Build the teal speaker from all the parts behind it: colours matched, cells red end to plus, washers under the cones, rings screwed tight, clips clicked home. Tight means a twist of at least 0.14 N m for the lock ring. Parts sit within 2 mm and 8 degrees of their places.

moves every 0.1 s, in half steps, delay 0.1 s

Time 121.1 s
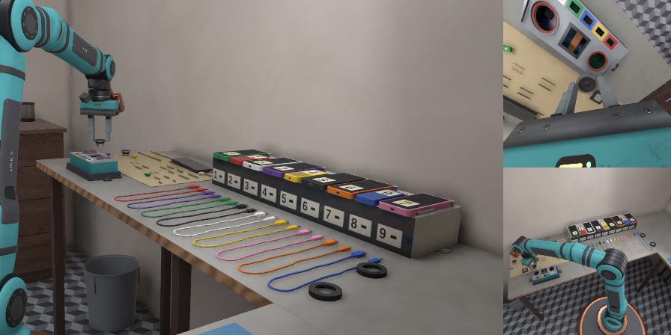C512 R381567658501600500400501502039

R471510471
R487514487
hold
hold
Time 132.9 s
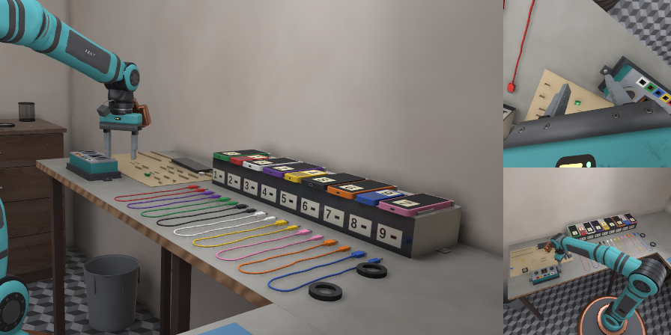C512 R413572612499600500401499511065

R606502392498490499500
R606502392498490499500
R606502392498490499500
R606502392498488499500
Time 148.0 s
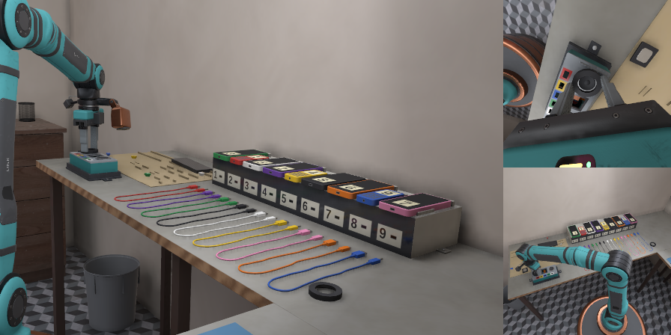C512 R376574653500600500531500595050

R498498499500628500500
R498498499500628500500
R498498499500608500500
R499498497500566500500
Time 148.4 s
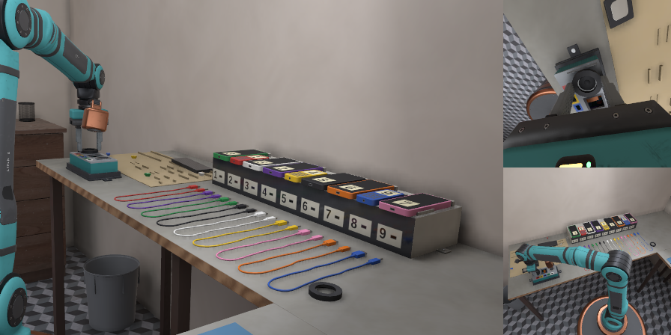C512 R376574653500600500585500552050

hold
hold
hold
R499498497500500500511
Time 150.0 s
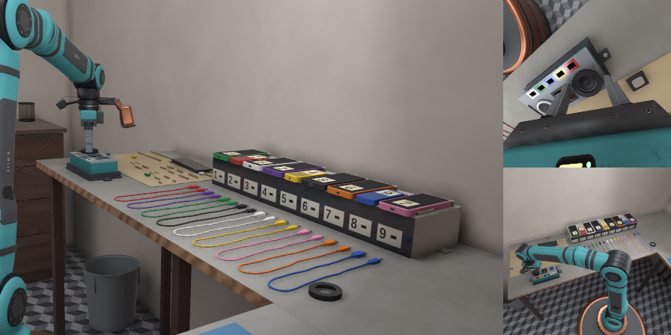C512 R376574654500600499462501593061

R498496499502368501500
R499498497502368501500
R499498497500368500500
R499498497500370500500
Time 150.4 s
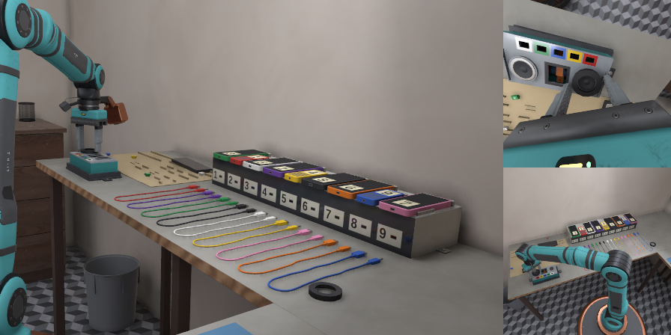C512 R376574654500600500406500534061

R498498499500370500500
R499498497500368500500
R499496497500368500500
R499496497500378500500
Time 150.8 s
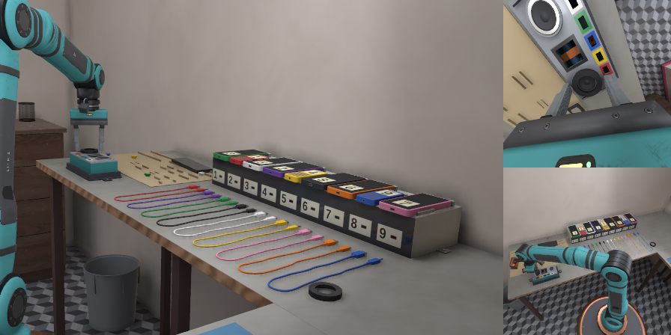C512 R376574653501600500411500454061

R498496499500420500500
R498498499499462502485
hold
hold
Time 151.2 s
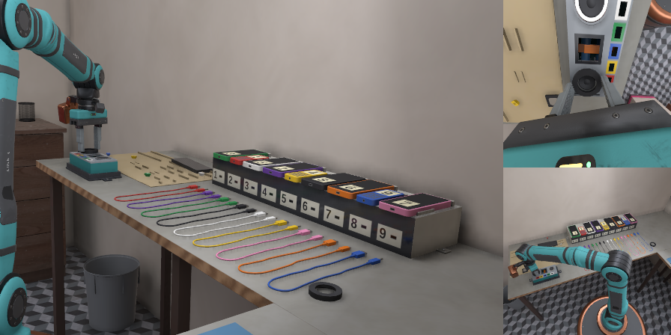C512 R376574654500600500441500419050

hold
R499498497500512500500
R499498497500552500500
R499498497500594500500
R499498497500622500500
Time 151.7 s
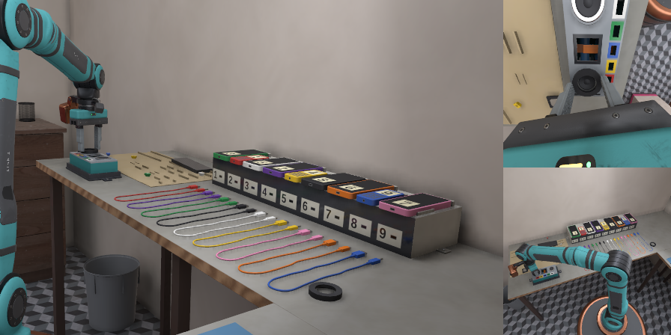C512 R376574654500600500438500421050

R499498497500630500500
R499498497501632498500
R499498497501632498500
R499498497501632498500
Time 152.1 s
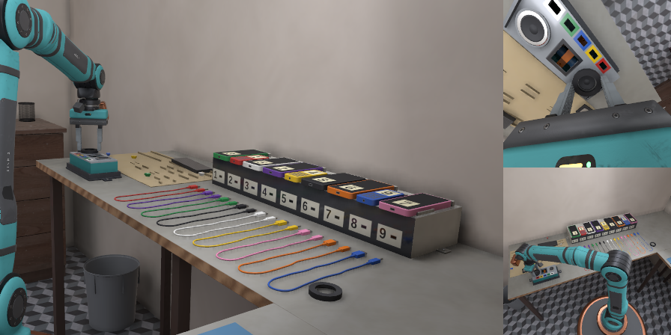C512 R376574654500600500400500495050

R498498499500632500500
R498498499501632498500
R498498499501632498500
R498498499501632498500
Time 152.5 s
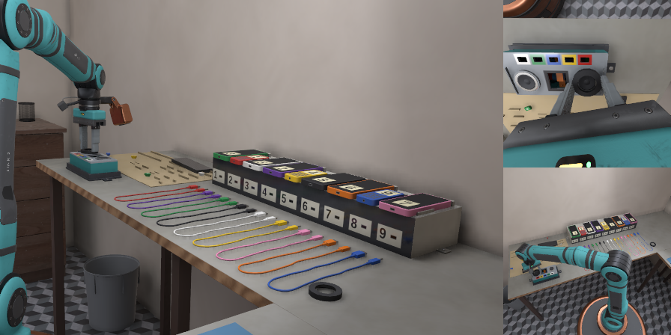C512 R376574653500600500429500570050

R498498499501632498500
R498498499501632498500
R498498499501632498500
R499498497501632498500
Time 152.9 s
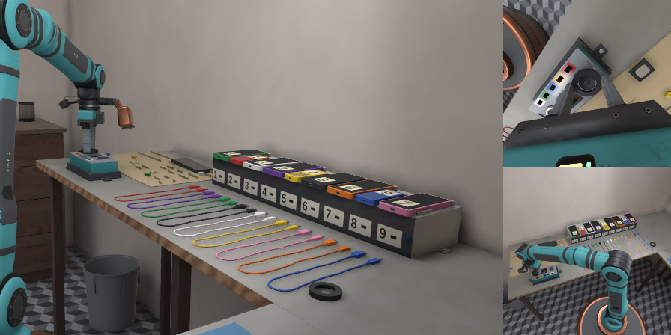C512 R376574653500600500504500600050

R499498497500632500500
R499498497500632500500
R498498499500630500500
R498498499501618498500
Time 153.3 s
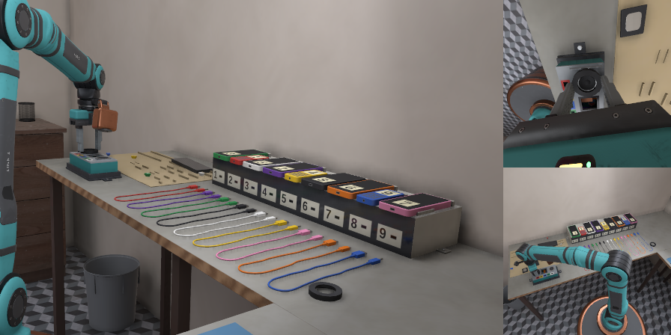C512 R376574653500600500577500564050

R498498499500576500500
R499498497500534500511
hold
hold
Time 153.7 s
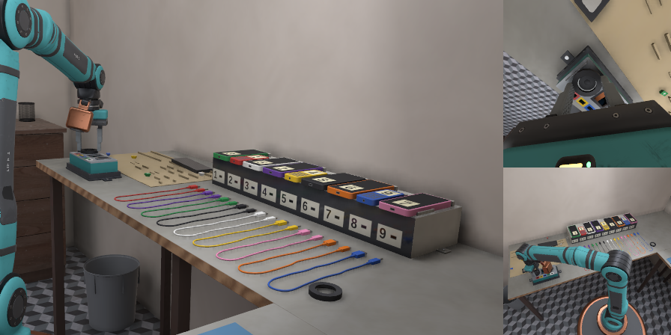C512 R376574654500600500599500516050

hold
R498498499501486498500
R498498499500446500500
R498498499500404500500
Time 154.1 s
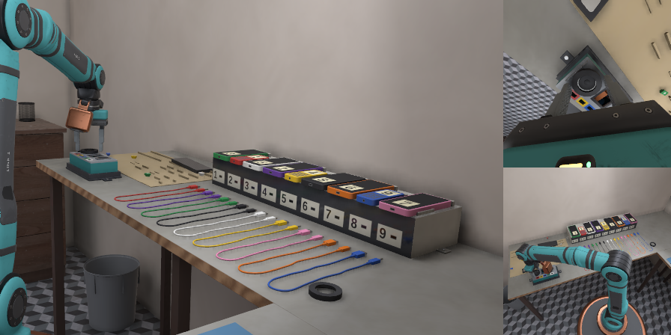C512 R376574653500600500599500517061

R499496497500378500500
R499496497500370500500
R499496497500370500500
R498498499500370500500
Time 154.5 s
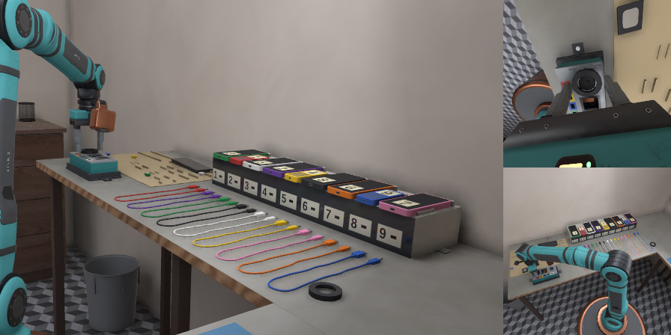C512 R376574653500600500567500574061

R498498499501372498500
R498498496501370498500
R498496496500370500500
R499496497500370500500
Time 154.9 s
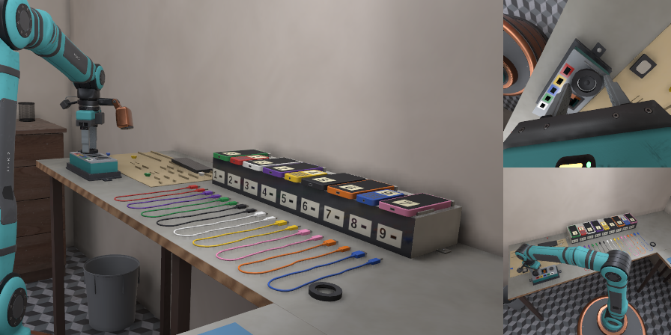C512 R376575654500600500491500600061

R498496499502372501500
R499498497502372501500
R499498497502372501500
R499498497500370500500
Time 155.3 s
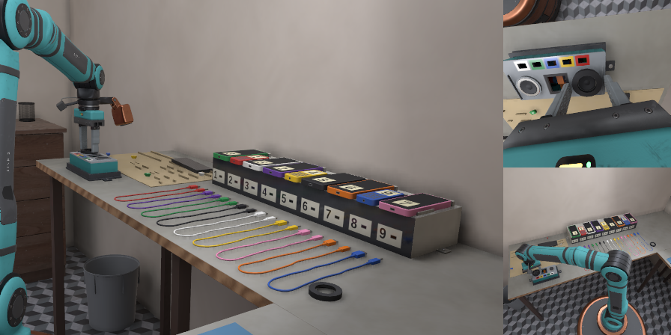C512 R376574654500600500422500562061

R498498499500374500500
R498496499500406500500
hold
R499496497
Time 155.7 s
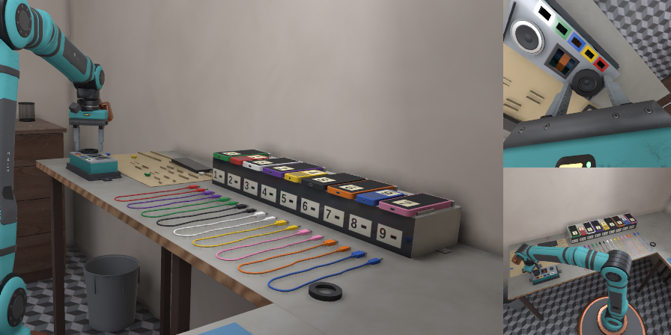C512 R376575654500600500400500491061

hold
R499498497500500500500
hold
hold
R499498497500500500485
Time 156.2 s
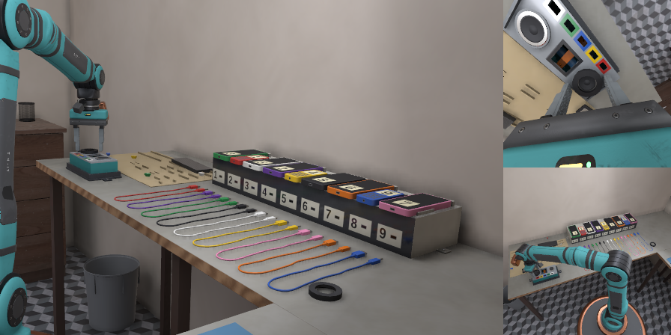C512 R376574654500600500401500484061

hold
hold
hold
R498498499500504500500
R498498499500538500500
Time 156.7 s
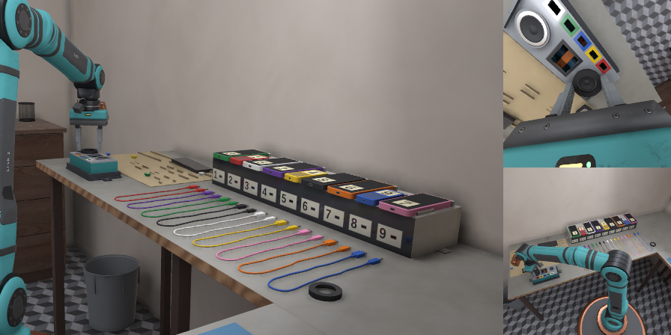C512 R376574653500600500401500484050

R498498499500582500500
R499498497501616498500
R499498497501628498500
R499498497501630498500
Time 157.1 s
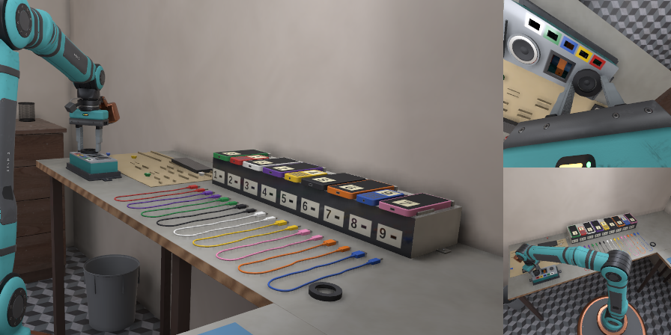C512 R376574653500600500401500515050

R499498497500630500500
R498498499501630498500
R499498497501630498500
R498498499501630498500
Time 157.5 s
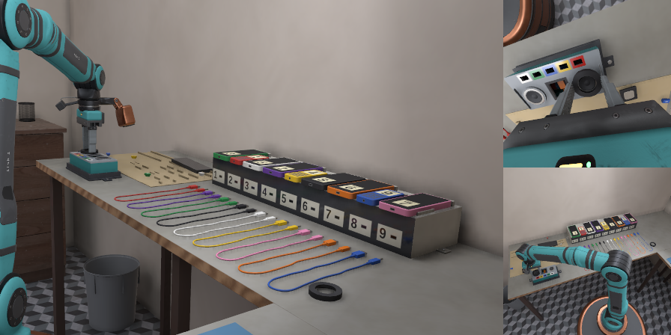C512 R376575653500600500452500588050

R499498497500630500500
R498498499500630500500
R498498499500630500500
R498498499500630500500
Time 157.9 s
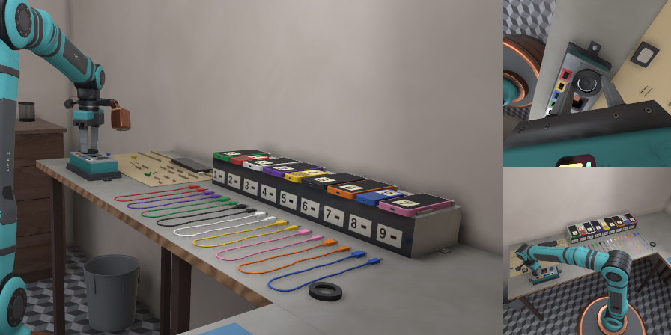C512 R376575653500600500522500598050

R499498497500626500500
R499498497500592500500
R499498497500550500500
hold
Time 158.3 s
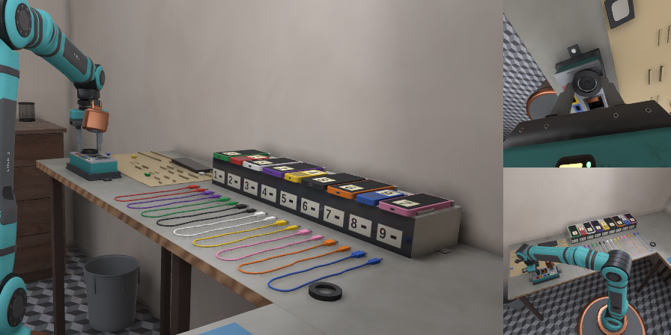C512 R376575654500600500588500547050

hold
hold
R499498497498502499511
hold
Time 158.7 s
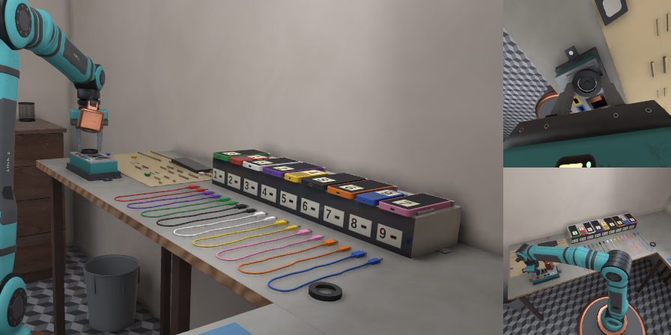C512 R376575654500600500591500542050

hold
R498496499
hold
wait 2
R501482496503498499500
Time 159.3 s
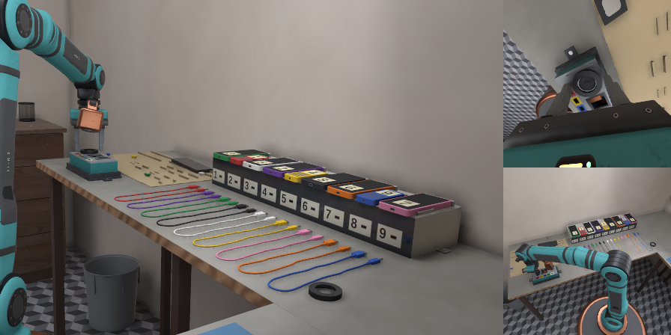C512 R376575654500600499591500541061

R505470489503496499500
R522462466500488500500
R541468441500478500504
R564480413500468500500
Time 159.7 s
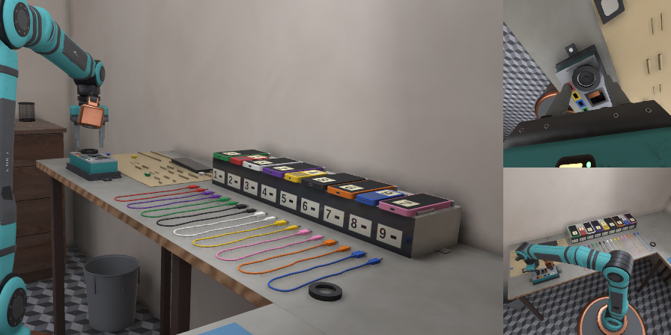C512 R377572653500600501591500542061

R577490393500460500500
R586500379500456500500
R590504377498454499500
R590504377499454497500
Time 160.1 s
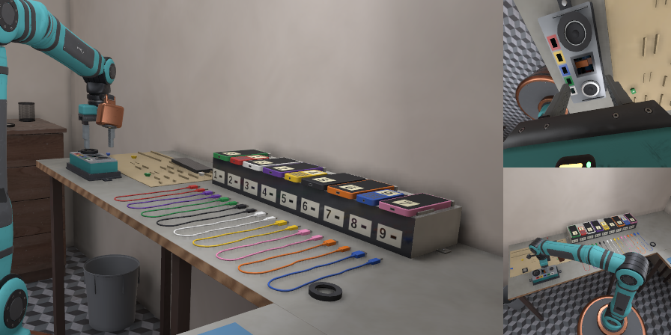C512 R391569635499600500578500563065

R590504377499454497500
R590502377500454500500
R591502375498454499500
R590504377499454497500
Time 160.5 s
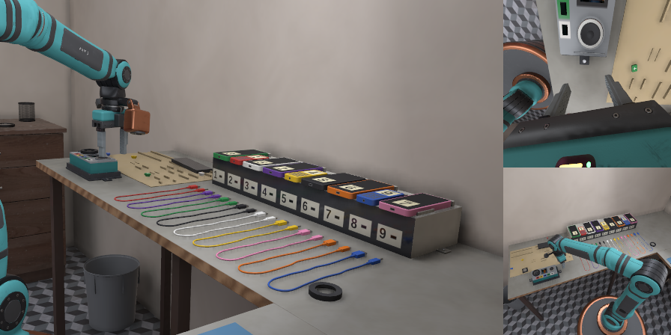C512 R407570613499600501556500583065

R590504377499456497500
R591502375499456497500
R591502375498454499500
R591504375499454497500
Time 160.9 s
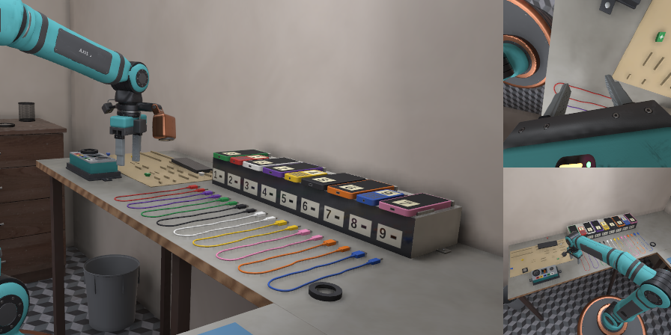C512 R424571591499600501531500595065

R590504377499454497500
R591504378499454497500
R591502378498454499500
R592504376498454499500
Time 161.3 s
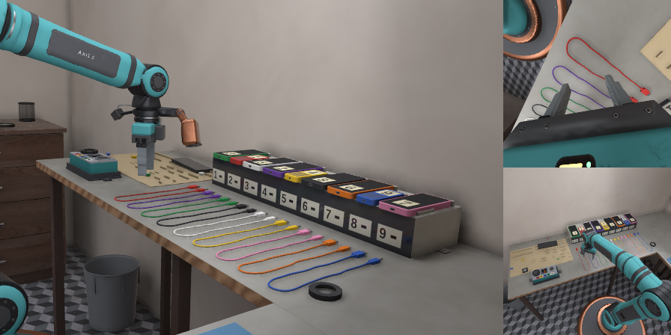C512 R440572569499600501502499600065

R592504376498454499500
R591504375499454497500
R592504376498454496500
R591504375498454496500
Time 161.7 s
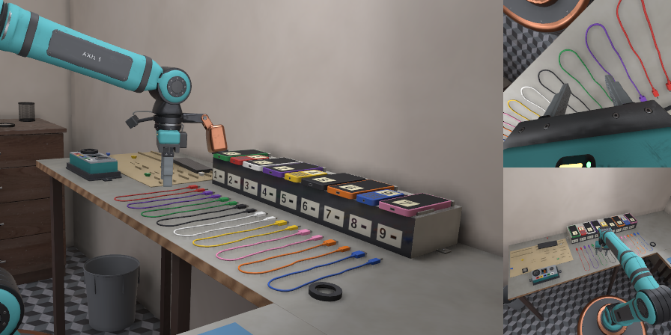C512 R457573547499600501474499596065

R592504376497454498500
R592502376498454499500
R592502376498454499500
R592504376498454499500
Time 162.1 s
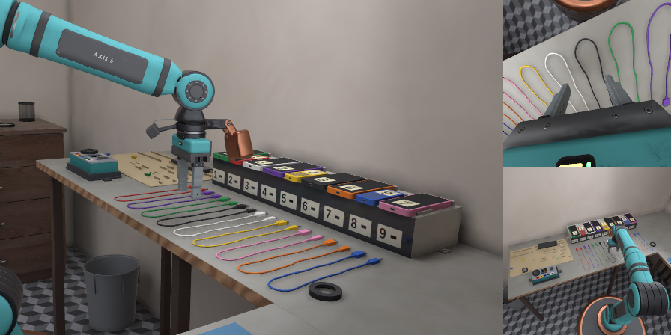C512 R473574525499600501447499585065

R592504376498454499500
R592504376498454499500
R592504376498454499500
R592504376498454499500
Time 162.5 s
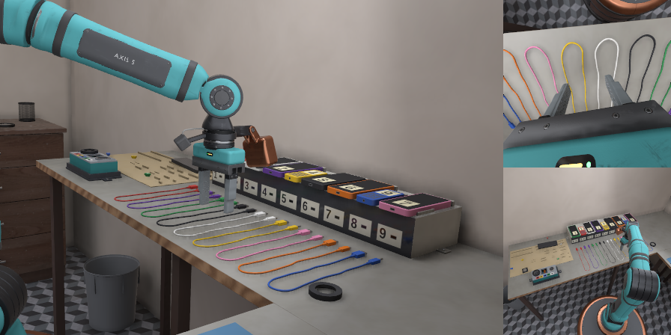C512 R490575503499600501425499566065

R592504376498454499500
R592504376498454499500
R592504376498454499500
R592504376498454499500
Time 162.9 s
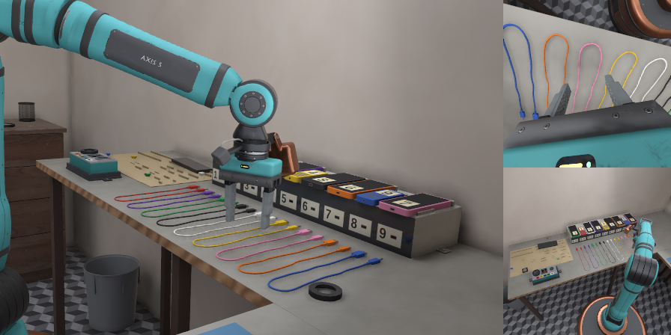C512 R506576482499600501409499542065

R592504376498454499500
R591504378498454499500
R589504381498454499500
R579506394498458499500
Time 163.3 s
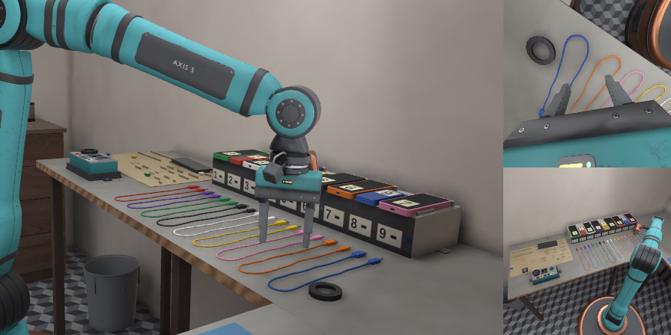C512 R521576462499600501402499518065

R567508412498466499500
R544516440498478499500
R526522467498488499500
R509518487
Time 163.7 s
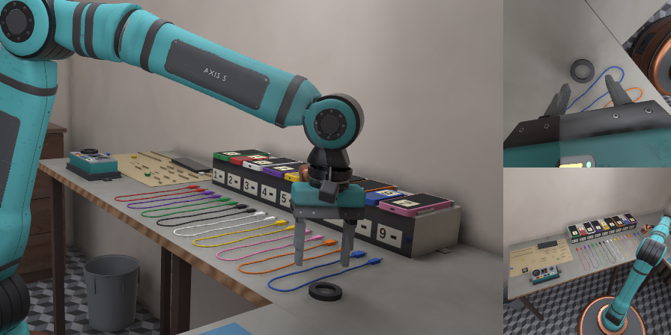C512 R536578443500600501400500492065

hold
hold
hold
hold
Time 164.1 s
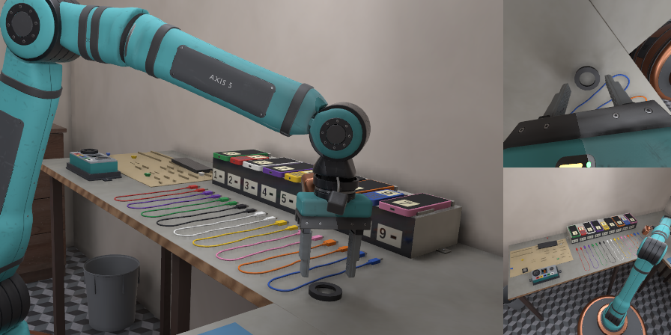C512 R537581441500600500401500490065

hold
R497496505
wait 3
R499498502
hold
hold
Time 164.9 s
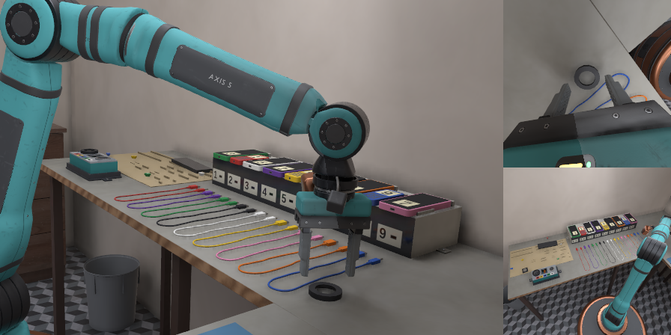C512 R537581441500600500401500490065

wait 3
R498510503
R499522504
R499534504
R498532503
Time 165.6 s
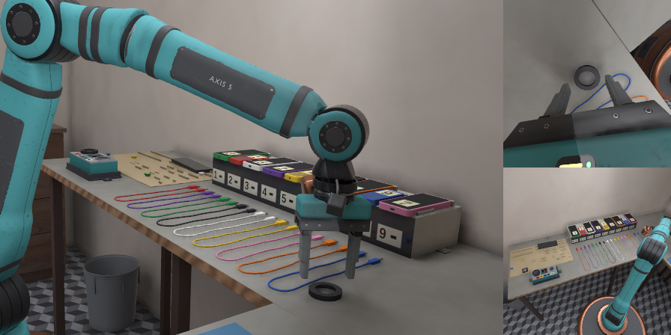C512 R537583442500600500401500490065

R496524502
R497512501
hold
hold
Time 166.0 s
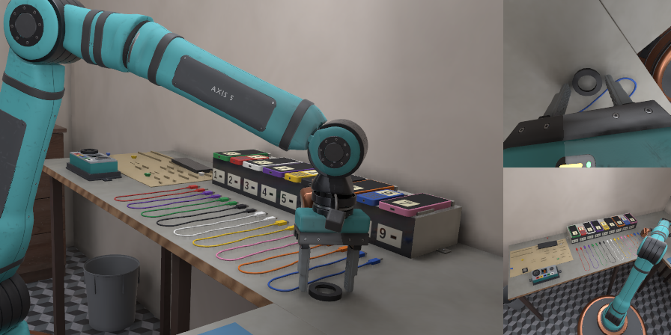C512 R537588442500600500401500490065

R499498502500502500481
hold
hold
hold
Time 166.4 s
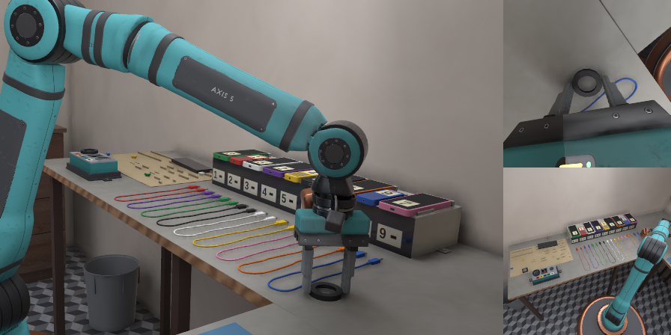C512 R537588442500600500400500491054

R497496501498498499492
hold
R496496502500500500500
hold
hold
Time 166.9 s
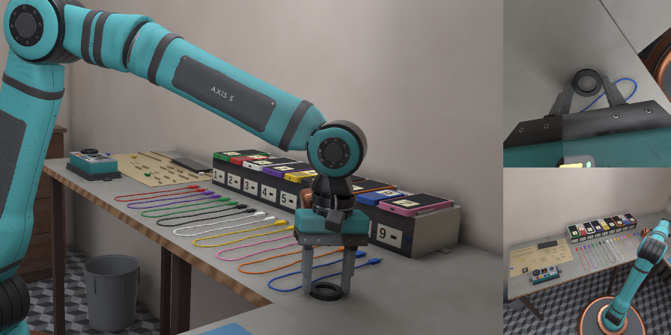C512 R537588442500600500400500490054

hold
R496482502
R493466507500496500500
R478448526500488500500
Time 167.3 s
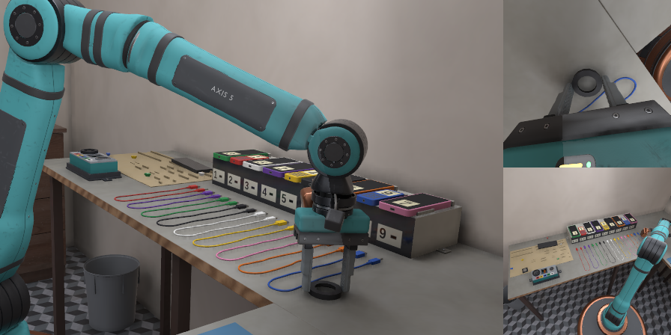C512 R537587442500600500400500490054

R461440553498480499500
R437452583498470499500
R421470603500462500500
R413486615502456501500
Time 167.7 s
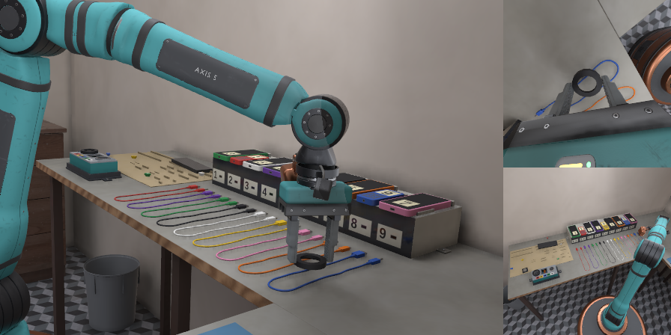C512 R529578452500600499403500477054

R410490620502454501500
R409490622502452501500
R406490623502452501500
R406490623502452501500
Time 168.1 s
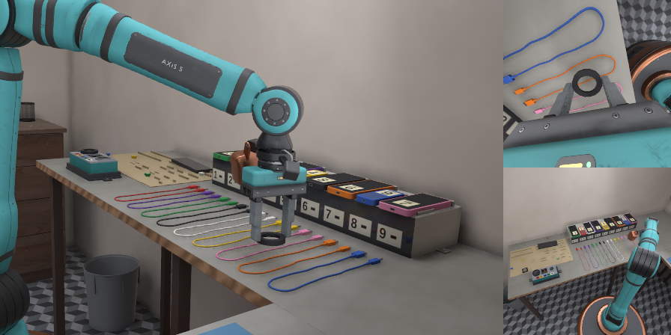C512 R513577474500600499414500450054

R406490623502454501500
R406490623502454501500
R408490624502454501500
R408490624502452501500
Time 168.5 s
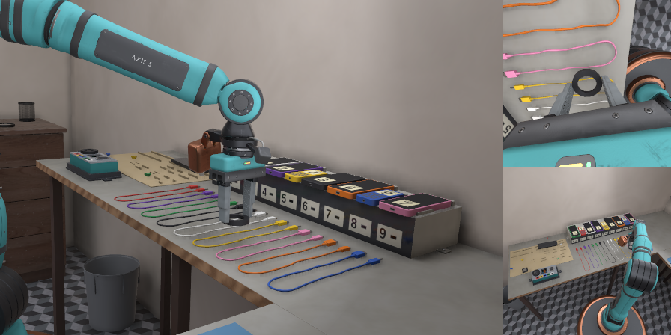C512 R496575495500600499432500427054

R409490622502452501500
R409490622502452501500
R407490621502454501500
R408490624502452501500
